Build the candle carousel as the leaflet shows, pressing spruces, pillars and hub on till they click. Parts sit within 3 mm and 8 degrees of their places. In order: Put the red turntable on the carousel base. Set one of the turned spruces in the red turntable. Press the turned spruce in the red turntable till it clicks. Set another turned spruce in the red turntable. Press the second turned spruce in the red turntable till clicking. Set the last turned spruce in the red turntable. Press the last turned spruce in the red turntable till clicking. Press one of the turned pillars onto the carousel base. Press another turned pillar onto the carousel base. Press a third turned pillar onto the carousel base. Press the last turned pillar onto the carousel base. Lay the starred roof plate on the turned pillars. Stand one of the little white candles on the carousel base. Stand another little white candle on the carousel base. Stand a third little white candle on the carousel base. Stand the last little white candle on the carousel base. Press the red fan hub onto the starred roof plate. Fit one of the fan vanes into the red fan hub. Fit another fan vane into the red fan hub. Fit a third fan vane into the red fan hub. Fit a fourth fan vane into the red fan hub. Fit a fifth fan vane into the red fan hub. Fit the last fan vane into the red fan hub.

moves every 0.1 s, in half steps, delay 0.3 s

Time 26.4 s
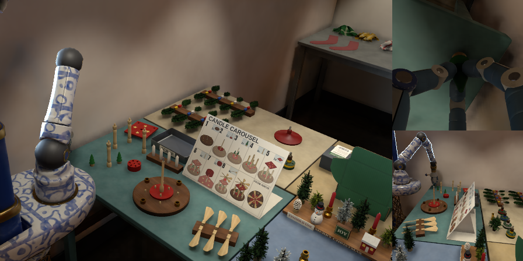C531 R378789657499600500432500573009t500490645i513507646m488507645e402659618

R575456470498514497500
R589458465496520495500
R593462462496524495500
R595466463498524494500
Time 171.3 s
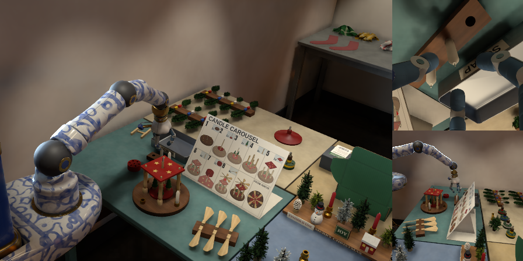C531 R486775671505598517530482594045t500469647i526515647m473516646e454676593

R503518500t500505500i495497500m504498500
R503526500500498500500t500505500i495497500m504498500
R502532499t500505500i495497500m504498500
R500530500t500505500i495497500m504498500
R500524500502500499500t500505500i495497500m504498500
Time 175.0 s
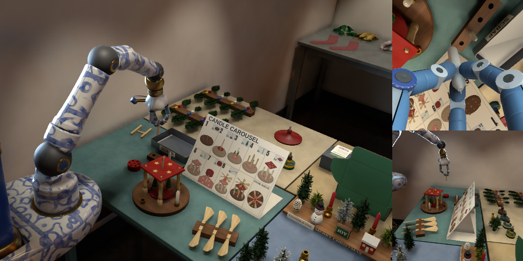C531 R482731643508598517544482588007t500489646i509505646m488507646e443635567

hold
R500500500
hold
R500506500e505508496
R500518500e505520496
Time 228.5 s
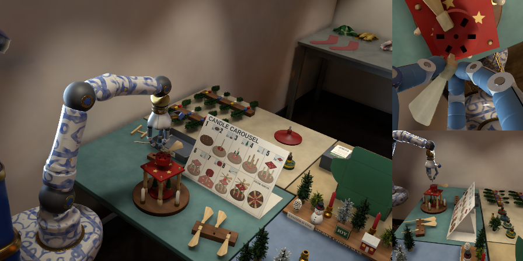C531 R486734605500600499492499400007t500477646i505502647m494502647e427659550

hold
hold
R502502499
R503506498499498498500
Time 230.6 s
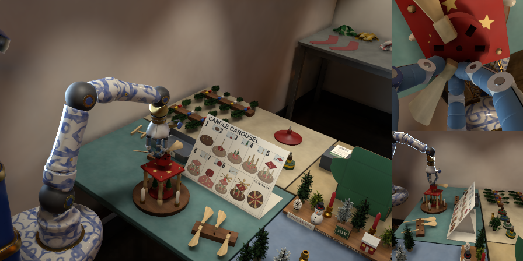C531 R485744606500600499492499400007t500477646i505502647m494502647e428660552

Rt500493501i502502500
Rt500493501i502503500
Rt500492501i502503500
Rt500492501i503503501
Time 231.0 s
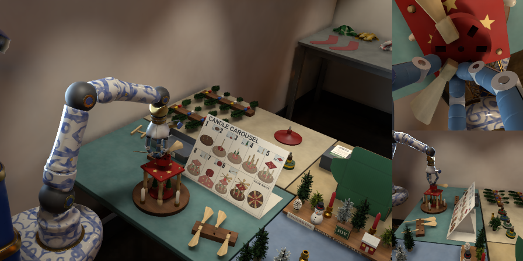C531 R485745606500600499492499400015t500471645i506503646m491505647e428660552

Rt500491501
Rt500495500i503500502
Rt500499500i502498502
Rt500502500i501497501
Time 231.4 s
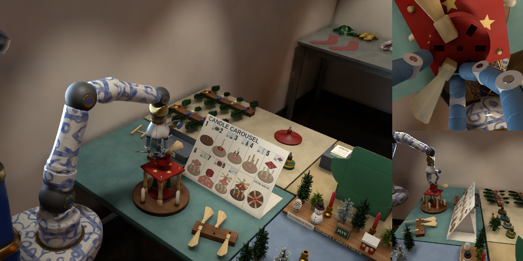C531 R485745606500600499492499400023t500461647i508506646m491505647e428660552

Ri502497501
hold
Ri503500501
R501500502i504501501
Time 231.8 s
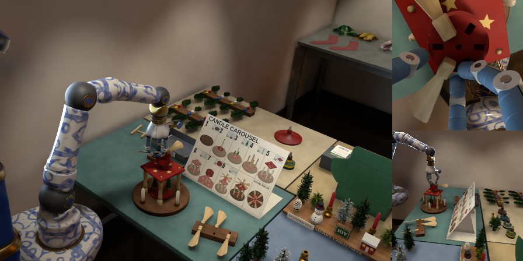C531 R485745606500600499492499400024t500459647i508504646m491505647e428660552

R500492500i504502501
R500480497i503503501
R502468496i499501500
R504464495t500499500
R512470486500496500500
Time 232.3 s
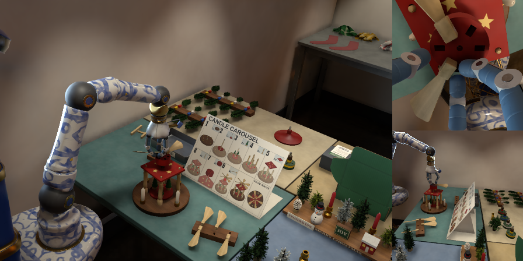C531 R485743606500600499492499400025t500460647i511505647m491505647e428660552

R522480476500492500500i498499500
R535494464500484500500
R544508455500476500500
R547516453500472500500
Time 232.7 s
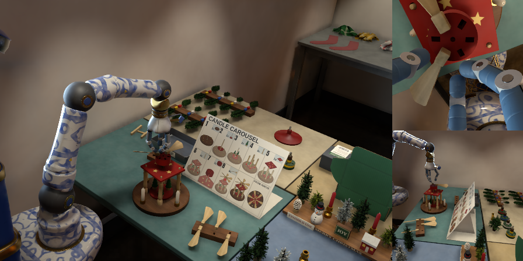C531 R487737603500600499495499400025t500459647i510505647m491505647e428659550

R547522453502468499500
R548526454502464499500
R548528454502464499500
R547530455502464499500
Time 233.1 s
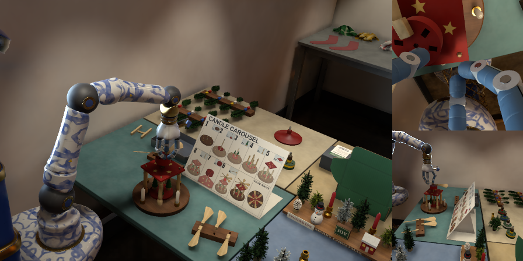C531 R497738594500600500513500401024t500459647i508505647m491505647e430659548

R544532455500464497500
R545534457500464497500
R543534458500464497500
R543538458500464497500
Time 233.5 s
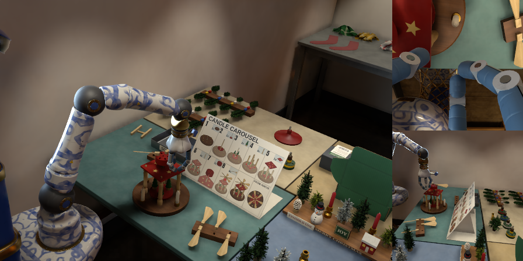C531 R507745584500600501540501408024t500459647i508505647m491505647e436661548

R543538458502466499500
R542540459502466499500
R542542459500464497500
R540544460500464497500
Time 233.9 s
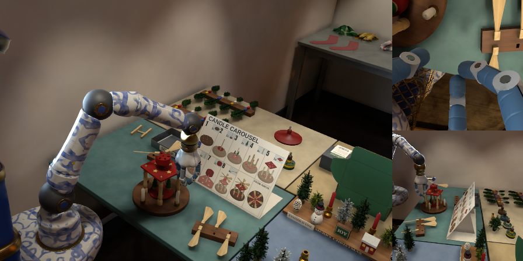C531 R517753574500600502563502423024t500459647i508505647m491505647e443663547

R540546463500464497500
R537550465500464497500
R533552468500466497500
R532554469500470497500
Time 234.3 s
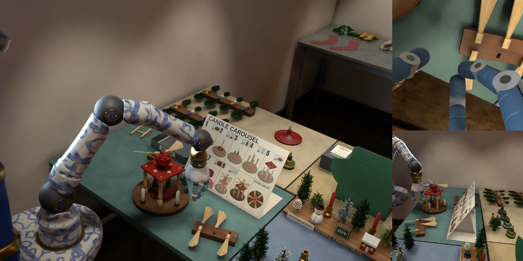C531 R526763566500600504582502442024t500459647i508505647m491505647e451667546

R525554474500476497500
R519550481500486497500
R510540490500494500500
R504528495500498500500
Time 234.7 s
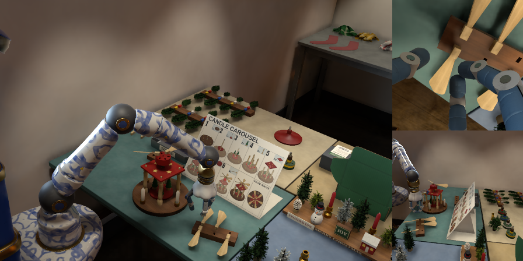C531 R533775559501600504593501464024t500459647i508505647m491505647e461672545

R503516498
hold
R500502500
hold
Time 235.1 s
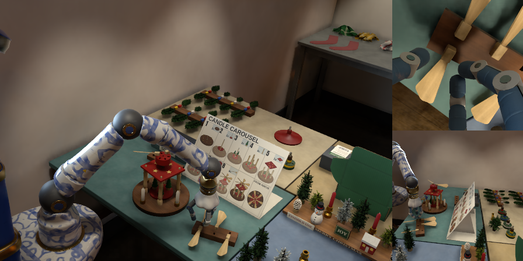C531 R535783557501600505595501469024t500459647i508505647m491505647e466676544

hold
R500506500t500504500i496498500m504498500
R497514500t500505500i495497500m505497500
R497522500t500506499i496498499
R498526501t500506500
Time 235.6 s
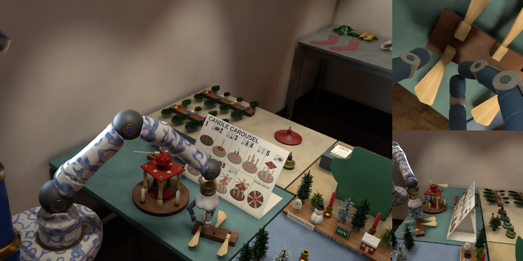C531 R535783556501600505595500468024t500459647i508505647m491505647e466677544

R500526500t500505500
R500522500t500505500
R500514500t500505500
R498510501t500505500
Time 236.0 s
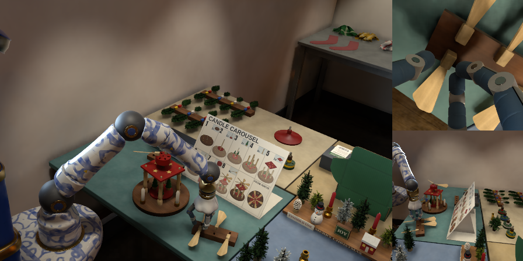C531 R535788557501600504595501468016t500466646i506503648m493503648e468678545

Rt500505500
R496502501t500505500
Rt500505500
Rt500501500i495499498m504498498
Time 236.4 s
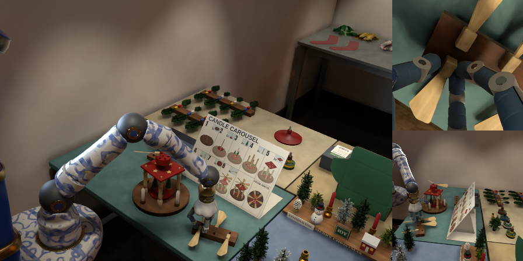C531 R535792557501600505595501468012t500472647i507503648m494503648e469680545

Rt500503498i491496495m509495495
Rt500507497i487493492m513492492
Rt500508496i486493491m514492491
Rt500508497
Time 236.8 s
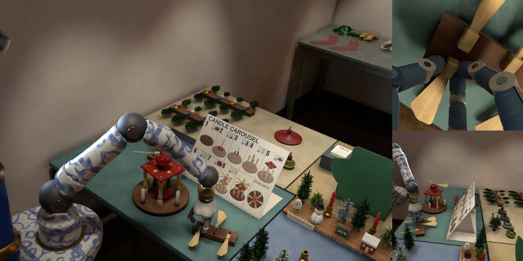C531 R534792557501600504595500468009t500476647i507503648m494503648e469680545

hold
R500498500
R500490500
R500480500
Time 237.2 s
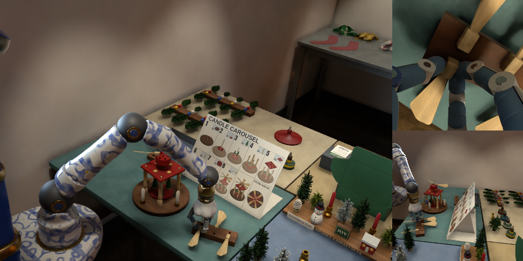C531 R534792557501600504595500468007t500477646i506502647m495502647e469680545

R498464501
R498452504500498500500
R490440513500494500500
R481432524499488498500
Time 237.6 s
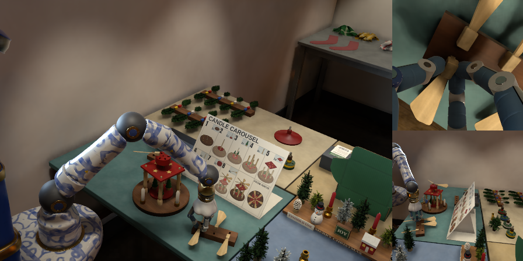C531 R534790557501600505595500468007t500477646i506502647m495502647e468679545

R469426538497480500500
R460424550498472501500
R455426553498468501500
R452428556496468501500
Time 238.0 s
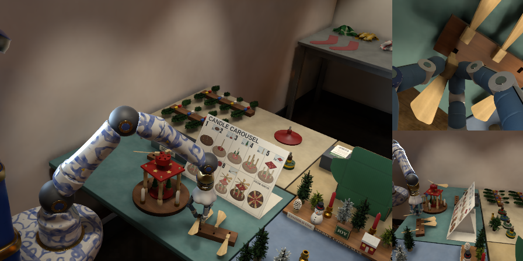C531 R532777560502600504596499473007t500477646i506502647m495502647e461673544

R451430559496468501500
R451430561498468501500
R449432563498468501500
R449436563497468502500
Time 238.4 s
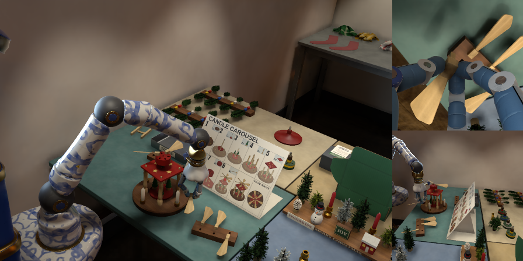C531 R524763569501600503600499493007t500477646i506502647m495502647e450666545

R449440565497470502500
R449442565498470501500
R450450560500474503500
R457462552500480503500
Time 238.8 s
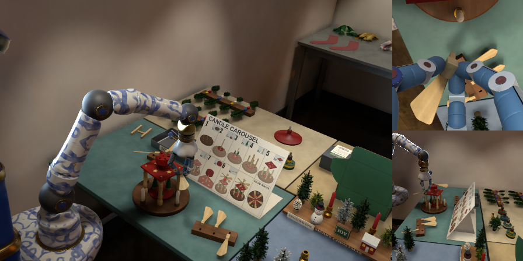C531 R511745585500600501598499521007t500477646i506502647m495502647e442662545

R466476545500486500500
R472490536500492500500
R479508523
R490520513
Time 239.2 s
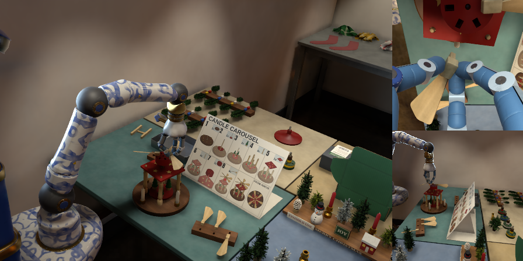C531 R500735598499600500592501539007t500477646i506502647m495502647e438661547

R496520505501500502500
R501516502
R502510499
hold
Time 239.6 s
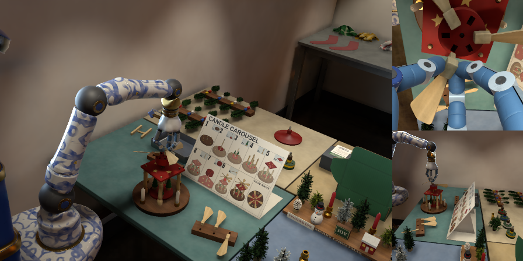C531 R496735603500600499591501543007t500477646i506502647m495502647e437661549

hold
hold
R502502499499502498500
R503506500
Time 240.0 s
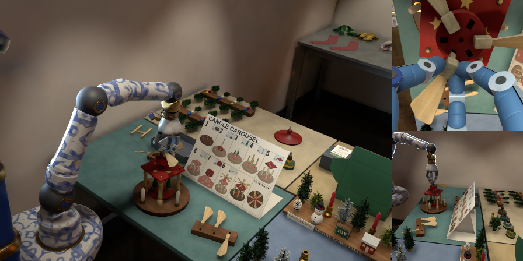C531 R496738604499600500590501543007t500477646i506502647m495502647e437661549

R503508500
R500508500
R500508500
R500510500
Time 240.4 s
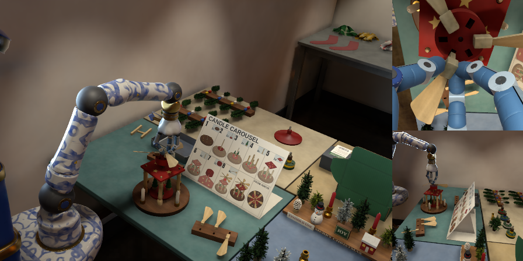C531 R496738604500600499591501542007t500477646i506502647m495502647e437661549

R500514500
R500514500
R500512500
R500512500
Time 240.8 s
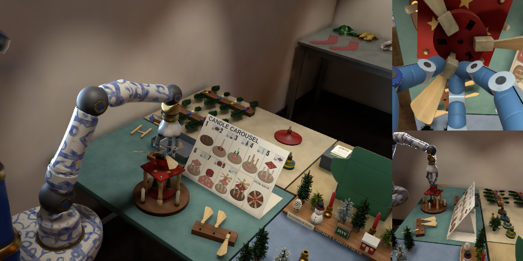C531 R496741604500600499591501542007t500477646i506502647m495502647e438662550

R500510500
R500508500
hold
hold
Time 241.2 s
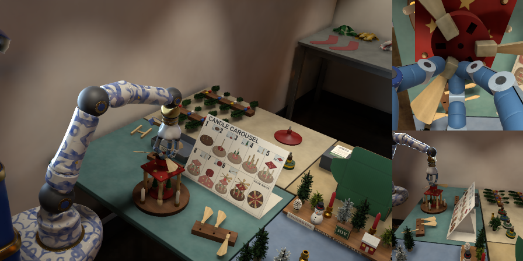C531 R496744604500600499591501542007t500477646i506502647m495502647e438662550

Ri486494492
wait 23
Rt500501499i493498496m507497496
Rt500496499i502503500m498502500
hold
Rt500496499i502503500m498502500
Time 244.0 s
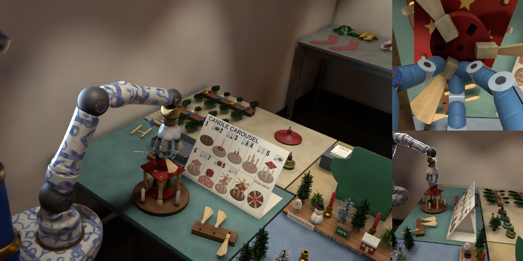C531 R496745604500600499591501542007t500477646i506502647m495502647e438662550

Rt500494500m498502500
Rt500492501
Rt500492501i502502500m499501499
Rt500492501i502502500
